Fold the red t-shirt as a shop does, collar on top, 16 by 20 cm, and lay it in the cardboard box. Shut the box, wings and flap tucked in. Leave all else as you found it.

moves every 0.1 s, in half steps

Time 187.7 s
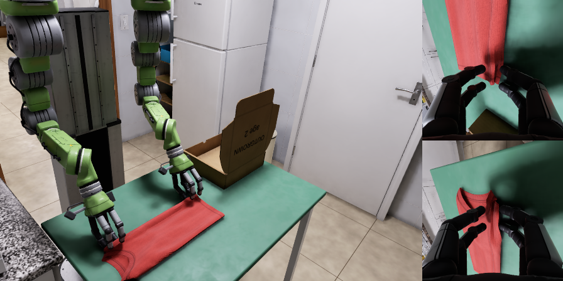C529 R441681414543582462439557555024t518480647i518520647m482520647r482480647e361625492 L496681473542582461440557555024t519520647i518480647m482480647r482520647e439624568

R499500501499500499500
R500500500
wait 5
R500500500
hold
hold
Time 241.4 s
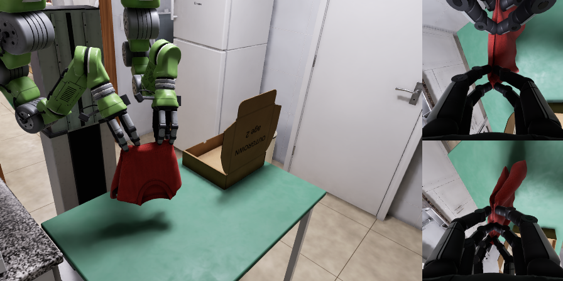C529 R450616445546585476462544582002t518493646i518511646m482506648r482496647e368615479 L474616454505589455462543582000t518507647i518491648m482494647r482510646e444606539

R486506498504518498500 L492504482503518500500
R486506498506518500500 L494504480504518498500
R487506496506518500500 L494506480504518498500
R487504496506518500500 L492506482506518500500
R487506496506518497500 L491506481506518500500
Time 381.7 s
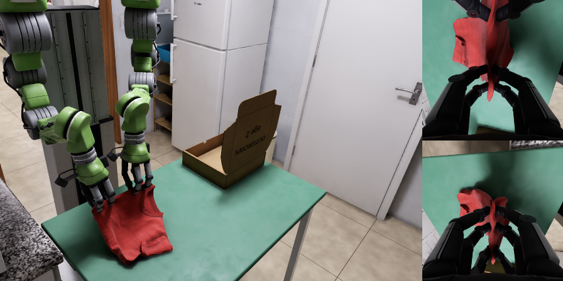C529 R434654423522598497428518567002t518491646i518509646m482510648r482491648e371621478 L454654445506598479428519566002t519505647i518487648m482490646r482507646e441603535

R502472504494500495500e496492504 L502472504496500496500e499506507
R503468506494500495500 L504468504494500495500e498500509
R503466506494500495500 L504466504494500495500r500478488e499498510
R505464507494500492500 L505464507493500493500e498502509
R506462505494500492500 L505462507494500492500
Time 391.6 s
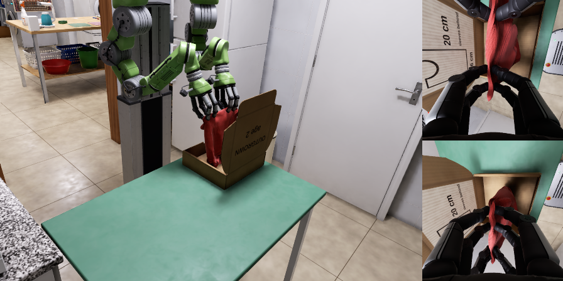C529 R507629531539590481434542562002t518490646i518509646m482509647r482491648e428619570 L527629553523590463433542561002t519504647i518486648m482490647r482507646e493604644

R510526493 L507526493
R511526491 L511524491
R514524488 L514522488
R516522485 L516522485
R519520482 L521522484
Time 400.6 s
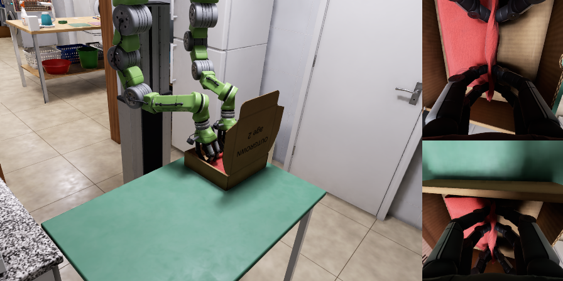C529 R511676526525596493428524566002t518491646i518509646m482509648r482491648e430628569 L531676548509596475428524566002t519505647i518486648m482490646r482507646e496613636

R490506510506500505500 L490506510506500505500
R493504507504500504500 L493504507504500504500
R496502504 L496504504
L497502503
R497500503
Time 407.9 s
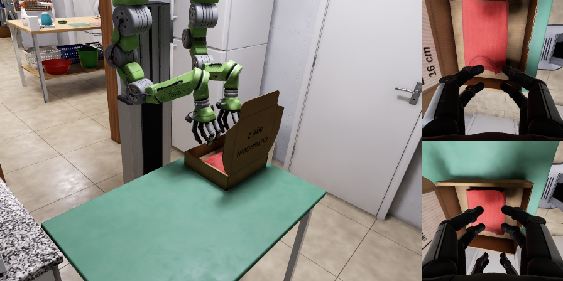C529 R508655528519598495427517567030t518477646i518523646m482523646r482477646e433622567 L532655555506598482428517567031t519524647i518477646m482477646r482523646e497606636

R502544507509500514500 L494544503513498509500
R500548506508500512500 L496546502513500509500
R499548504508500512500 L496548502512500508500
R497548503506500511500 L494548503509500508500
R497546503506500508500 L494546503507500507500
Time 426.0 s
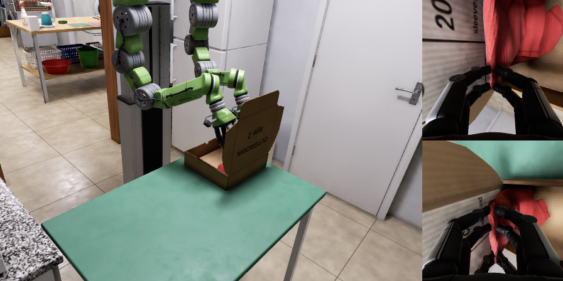C529 R532647507545583466439556556002t519491645i518509645m482510645r482491645e442625563 L556650532537583458439556556002t519510645i518492645m482490646r482508644e501611627

R492512509503498503500 L492510509503500503500
R490514510503500503500 L492512509503500503500
R490514510503500503500 L490514510504500504500
R490514510502500504500 L489514512504500504500
R488514510503500506500 L488512510503500503500
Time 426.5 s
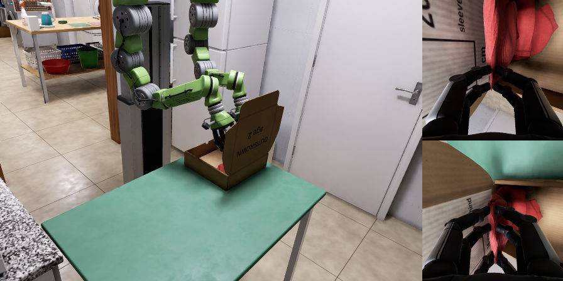C529 R530651509542585468437553557002t519491645i518509645m482510645r482491645e440625563 L554653534535585461437552558002t519510645i518492645m482490645r482508644e500611628

R486514512 L488512510503500503500t500486494
R486514512503500503500 L488514513503500503500
R486514515503500503500 L488514513503500503500
R486514515504500504500 L485514513503500503500i500520490
R485516513504500504500 L485514513504500504500
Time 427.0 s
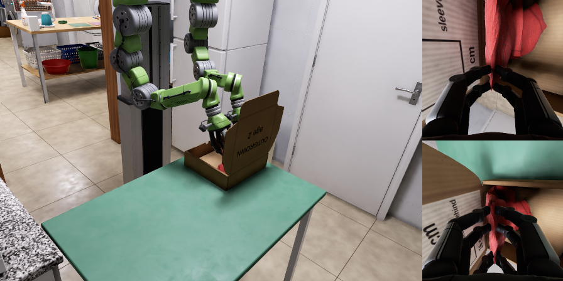C529 R527656512539587471435548559002t519491645i518509645m482510645r482492645e438626565 L550658537532587464436549559002t519509646i518492645m482490645r482508644e499612630

R485516513503500503500 L486514515m500521490
R484516515503500503500 L485516516503500506500
R484514518504500504500 L482516516r500481491
R482516516504500504500 L484514515503500503500
R484516515503500503500 L484514515504502504500
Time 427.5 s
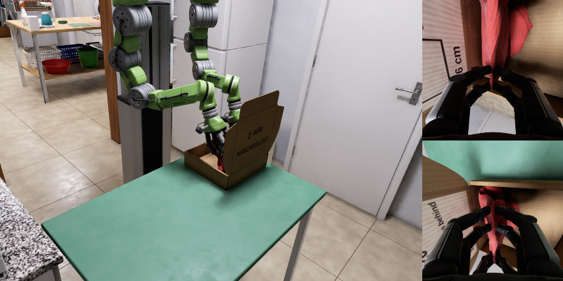C529 R522660516536590474434544561002t519491645i518509645m482510645r482492645e435626567 L546662541529589466434545561002t519509646i518492645m482491646r482508645e498612633

R484516515503500503500 L484514515504502504500
R485516513503500506500 L484514515504500504500
R485516513503500506500 L485516513504500504500
R485516513504500504500 L485516513504500504500
R486516515506500505500 L486516515503500506500
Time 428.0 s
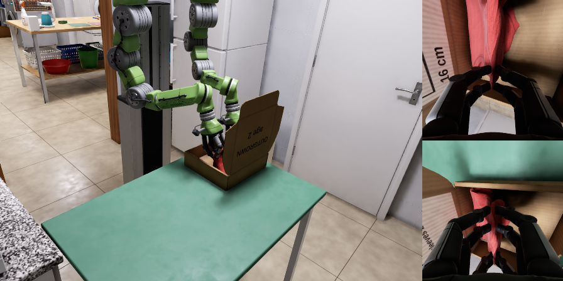C529 R519665519533592477432540562002t519491645i518509645m482510645r482492644e432627568 L542666545526592470433539563002t519509646i518492645m482491646r482508645e497613635

R485516513506500505500 L486514515505500507500
R485516513504500504500 L486512515506500505500
R485516513504500504500 L485512513504500504500
R488514513503500506500 L486514512504500504500
R486514512503500506500 L486514512504500504500
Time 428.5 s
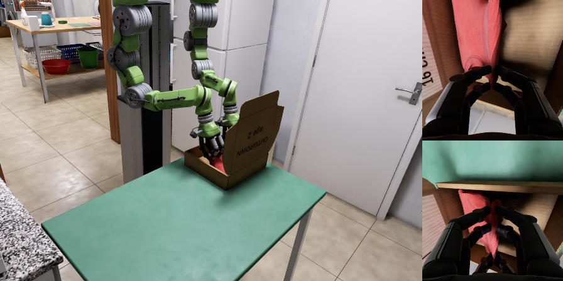C529 R515669523528594481431534564002t519491645i518510645m482510645r482492644e430627569 L539670548521594474431534564001t519509646i518492645m482491646r482508645e496613636

R488514510504500504500 L489512512504500504500r500480490
R489512512504500504500 L489510512504500504500
R490510510504500504500 L490510510502500504500
R489510509 L489510509502500504500
R489510509503500503500 L489510509503500503500
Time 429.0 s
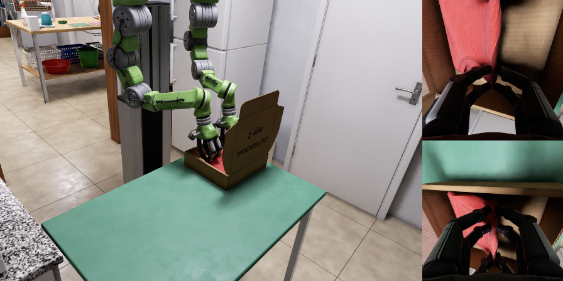C529 R512673525525595484430529565002t519491645i518510645m482510645r482492644e429627570 L536673550518596476430529565001t519510646i518492645m482491646r482509645e496613637

R492508509503500503500 L490508507503500503500
R493508507503500503500 L493506507503500503500
hold
Rm500480490
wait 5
L499500501
hold
hold
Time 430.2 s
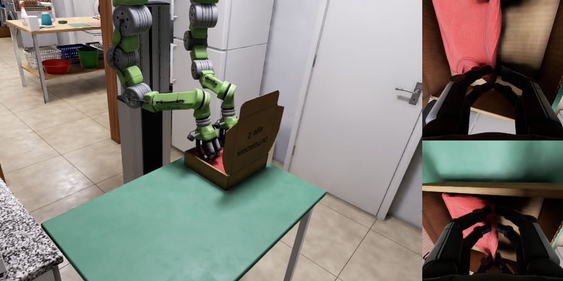C529 R511674526524596486429527565002t519491645i518510645m482510645r482492644e429627570 L535675551516596478429527565001t519510646i518492645m482491646r482509645e496613637

R496498504501500501500 L496498504501500501500
R493500507502500504500 L492500509503500503500
R490500510505500507500 L489502512505500507500
R489502512507500507500 L489502512506500508500
R489504512509500508500i500480490 L489502512509500508500
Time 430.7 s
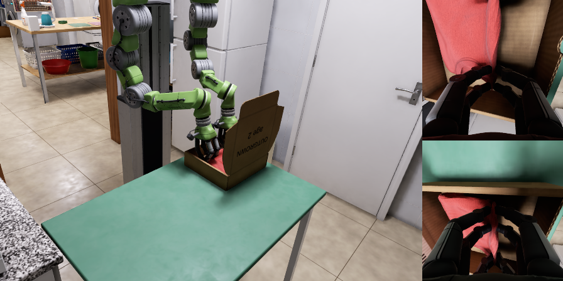C529 R510675528520597489428522566002t519491645i518510645m482510645r482492644e430627569 L533675553513597481428522566001t519510646i518492645m482491646r482509645e496612637

R489506512509500511500 L489504512509500508500t499485493
R490506510509500511500 L489508512509500511500
R492508509507500510500 L490508510509500511500
R492510506507500510500 L492510509509500511500i500520490
R492512506509500508500 L493512507509500508500
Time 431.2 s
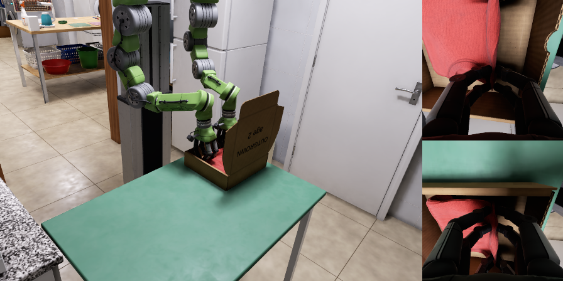C529 R507677530511599496427511567002t519491645i518510645m482511645r482492644e433626568 L531678556504599489427510568001t519510646i518492645m482491646r482509645e497611634

R495512506509500508500 L496512504507500507500
R496510504506500508500 L494510503505500507500
R497506503 L497506503504500504500
R497502503501500501500
hold
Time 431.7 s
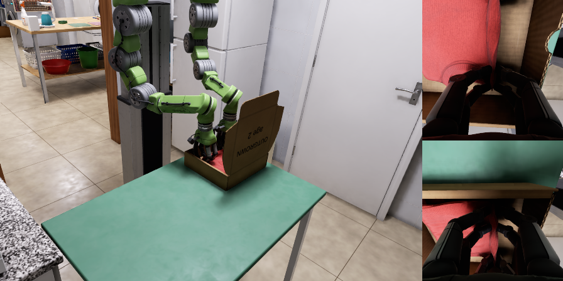C529 R506680531506600501427504568002t519491645i518510645m482511645r482492644e435626566 L530680557499600494427504568001t519510646i518492645m482491645r482509645e499611631

hold
hold
R499500501
Rt500511495i500481491m500480491r500517492 Lt500486493i500519491m500519490r500480490
Rt500505498i500489495m500489495r500509497 Lt500493496i500510495m500510495r500489495
Rt500494501i500503500m500502500r500495501 L499500501t500504499i500496500m500497499r500503499
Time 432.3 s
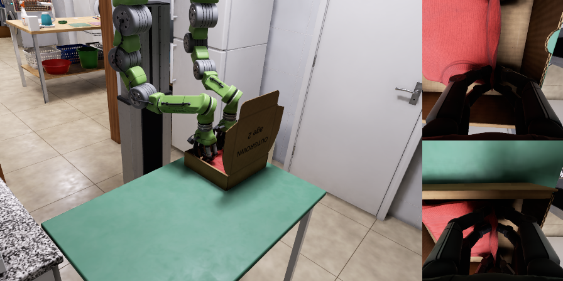C529 R506680531506600501427503568003t519491645i518510645m482511646r482492644e435626566 L530680557499600494427504568002t519510646i518492645m482491645r482509645e499611631

Rt500489502i500510501m500509501r500488502 Lt500510500i500488501m500489501r500511501
Rt500488502i500512501m500510501r500487502 Lt500511501i500486502m500488502r500513502
Rt500492501m500509501r500489502 Li500488502m500490502
Rt500497500i500504500m500504500r500496500 Li500495501m500496501r500504501
Rm500501500r500499500 Lm500499500
Rt500501500i500499500r500501500
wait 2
Lt499500500
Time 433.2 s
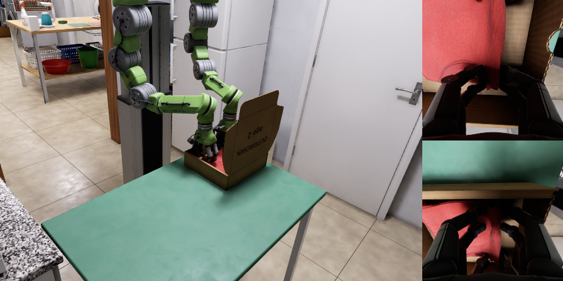C529 R506680531506600501427503568025t519480647i518520646m482521647r482479647e435626566 L530680557499600494427503568026t518521647i518479647m482480647r482521647e499611631

hold
Lt500499500
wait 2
R499496501 L499496501
R497492503 L497492503
R496488504501498501500 L497488503500500503500
R496484504 L496484504
R497478503 L497478503
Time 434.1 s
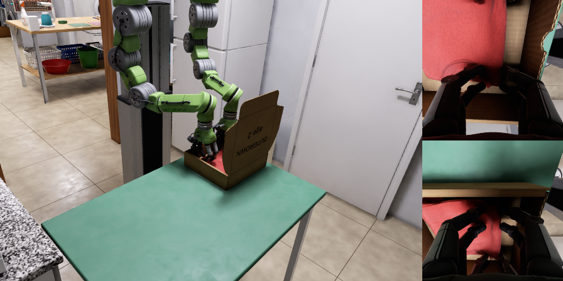C529 R506677532505600502426503567025t519480647i518520646m482521647r482479647e435625566 L529678557498600494427503568026t518521647i518479647m482480647r482521647e499610631

R497474503 L494474503
R497466503497500497500 L496464504499500499500
R496456504497500494500 L497454503496500496500
R496450504495500493500 L497448503495500493500
R497446503493500493500 L497446503494500492500
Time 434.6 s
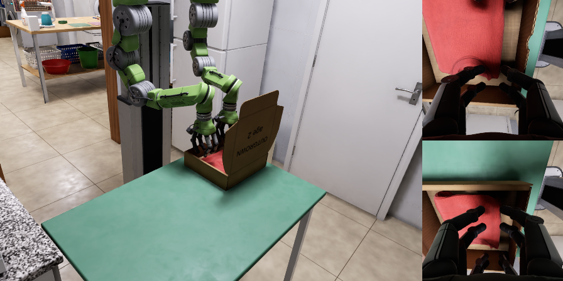C529 R505668532509600500426507567024t519480647i518520646m482521647r482479647e434624567 L529668558501600492427506568026t518521647i518479647m482480647r482521647e497607634

R497446500491500492500 L503444506493500490500
R497446497491500492500 L507444507490498490500
R498444493491500489500 L512444508490500490500
R500444489491500489500 L516446509491500489500
R498446487490500490500 L519446509491500489500
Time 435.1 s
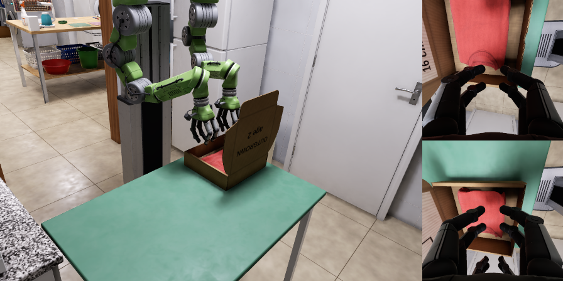C529 R505653530518598492427519566024t519480647i518520646m482521647r482479647e431621568 L532653559510598483428519566026t518521647i518479647m482480647r482521647e495604639

R498448485491500492500 L520448511493500490500
R498452485491500492500 L522452512493500490500
R499454486493500490500 L523454510494500492500
R498458487494500492500 L520460511495500493500
R500466489494500495500 L519466509494500495500
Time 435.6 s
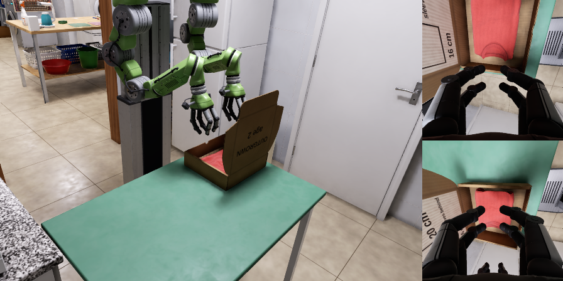C529 R505640526526595484429529564024t519480647i518520646m482521647r482479647e431619568 L538640561517596476430529565026t518521647i518479647m482480647r482521647e494602642

R498480493 L510482507
L503492503
hold
hold
R498484493499502499500t500497500i500503500m500502500r500497500 L504484501500500497500t500502500i500498500m500497500r500502500e503504494
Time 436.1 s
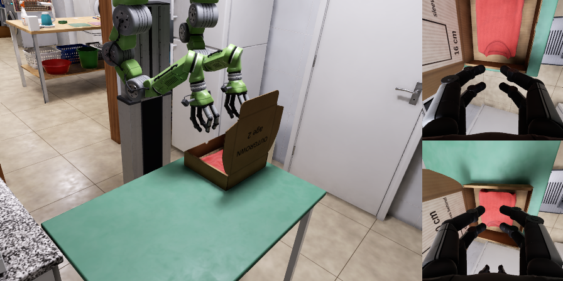C529 R505638525526595483429531564024t519480647i518520646m482521647r482479647e432618568 L539638562518595475430530564026t518521647i518479647m482480647r482521647e494601643

R495468485497502497500t500494500i500506500m500505500r500495500 L511466502500498494500t500505500i500495500m500494500r500505500e507506490
R496456477494502497500t500495500r500495500 L518454501498498493500t500505500e511508483
R498452473494502497500 L523452499498498493500e513506477
R500448467494502497500 L527448498498500493500e517506472
R504448466493500496500 L532446494497500492500e521506468
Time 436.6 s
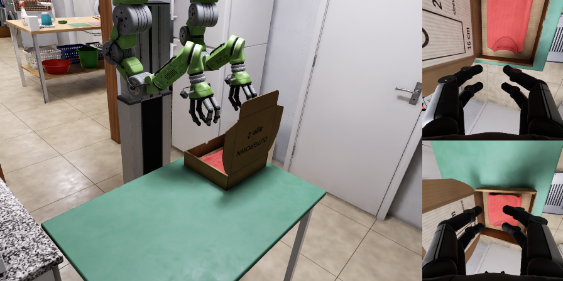C529 R505627518528594479431535564036t519474647i518526646m482526647r482474647e435613565 L545627561524593474431535563036t518526647i518474647m482474647r482526647e497603638

R508448461491502498500e512492490 L537448493497498492500e523502467
R510450460491502498500e532482475 L539450490497498492500e527500462
R512454457493502496500e531482472 L540454486497498492500e528500461
R517460455493502496500e531482472 L542462484497498492500e528496464
R521464454 L543466480
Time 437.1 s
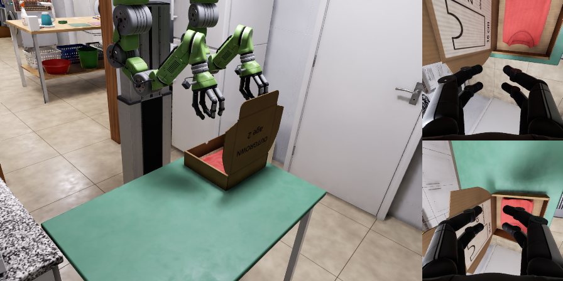C529 R509615507531591472434542562036t519474647i518526646m482526647r482474647e443608559 L556615558531591471433542561036t518526647i518474647m482474647r482526647e503603628

R524470454497500497500 L547468478498500496500
R529474454497500497500 L549472474
R531476452497500497500 L549476474497500497500
R531480455497500497500 L547480473497500497500
R531484458 L543486474497500497500
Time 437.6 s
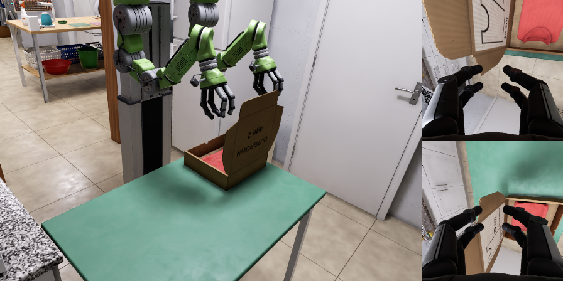C529 R517608493532590470434544561036t519474647i518526646m482526647r482474647e452603549 L569608550533590470434544561036t518526647i518474647m482474647r482526647e512598618

R528488464497500497500 L539488476
R523490472 L532492480
R514494485 L517494488
hold
hold
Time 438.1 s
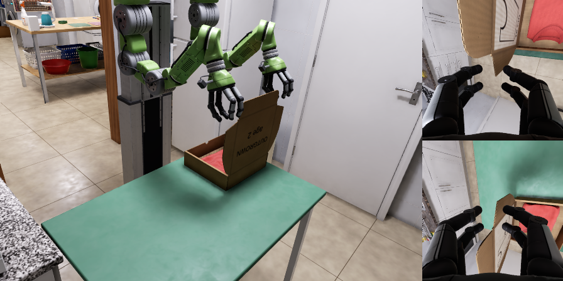C529 R522607487533589470435545561036t519474647i518526646m482526647r482474647e457601544 L576606545533589470434545560036t518526647i518474647m482474647r482526647e517595614

L496498504499500499500
hold
R499500501
Rt500503500i500498500m500497500r500503500 Lt500497500i500503500m500503500r500496500
R500504500t500505500i500495500m500495500r500505500 L501502499t500494500i500505500m500506500r500494500
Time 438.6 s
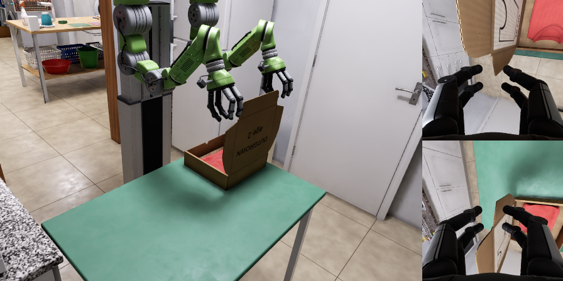C529 R522607487533589469435545561035t519475647i518526646m482525647r482475647e457601544 L576606546534589469434545560035t518525647i518474647m482474647r482525647e516596614

R503506500t500505500m500495500r500505500 L503506497i500505500
R503508500i500495500m500496500 L503508497501500501500t500497499i500504499m500504499r500496499
R504506498501500501500t500504498i500495498m500494498r500506498 L501508499t500492498i500511497m500511497r500489497
R504508498t500501500i500498500m500499500r500501500 L503508500t500499500i500501500m500501500r500499500
R503508500 L503510500t500501501r500502501
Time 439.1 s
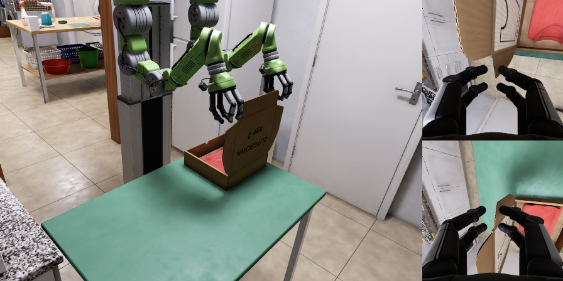C529 R523609486532590470434544561022t519481646i518519645m482518646r482482646e458601544 L577609545533590470434545561016t518516646i518484645m482484645r482515645e517596613

R503510500i500501501 L503510497501500501500t500504501r500505501
R503508500501500501500 L503508497
R503508500 L501508499
R501508501 L500508500500500500500
R501510501 L500510500
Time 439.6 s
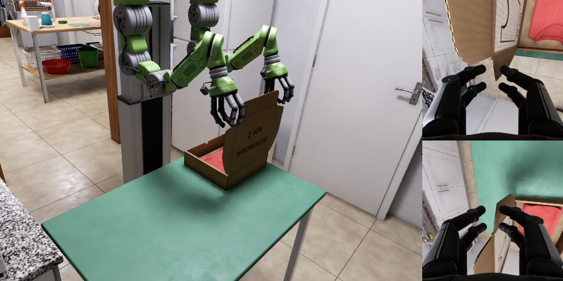C529 R525612485532590471434543562023t519480647i518520646m482520647r482480647e458602544 L578612544532590471434543561024t518520647i518480646m482480647r482520646e518597613

R499510501 L500510500
R499510501 L500510500501500501500
R500510500501500501500 L499510501
R500510500 L499510501
R500510500 L500510500
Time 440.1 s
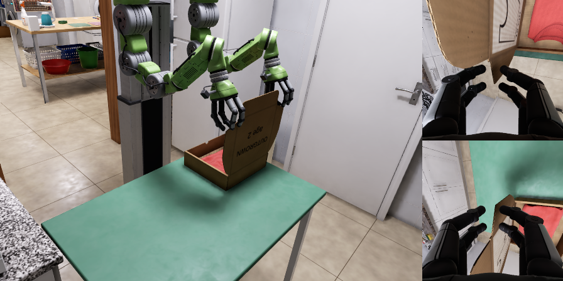C529 R525615485531591471434542562023t519480647i518520646m482520647r482480647e458604544 L579614543532591472433542561024t518520647i518480646m482480647r482520646e518598613

R499510501 L500510500
R499508501 L499510501
R499510501 L497510503
R499510501 L500510503
R499510501 L499510501
